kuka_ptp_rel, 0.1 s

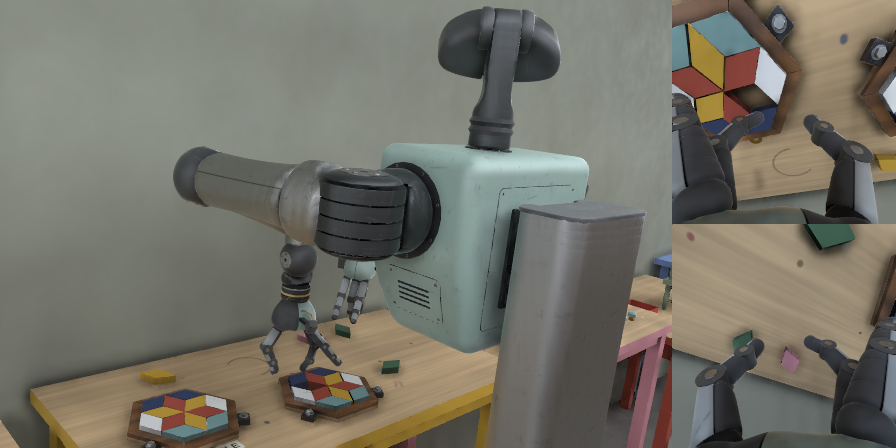R joints 101 39 -122 85 -65 10 16, 586 -301 109, 0 0 -100, -50 87 0, 46, tips 0 -33 145, 23 100 131, 0 31 147, -23 101 131. L joints 91 8 -111 94 -70 -1 67, 470 -1 72, -1 1 -100, 32 95 0, 46, tips 0 33 145, 23 -100 131, 0 -31 147, -23 -102 129. Torso joints 837. Base. Camera -505 818 646, 72 -67 -20, -67 -74 10

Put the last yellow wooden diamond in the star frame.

R: GRIP(46.7)
L: PTP_REL {A1 0.00, A2 1.58, A3 -0.39, A4 -1.60, A5 0.31, A6 -0.04, A7 0.19}
L: GRIP(46.8)
L: SET_index({index_x 0.0, index_y 1.6, index_z 0.7})
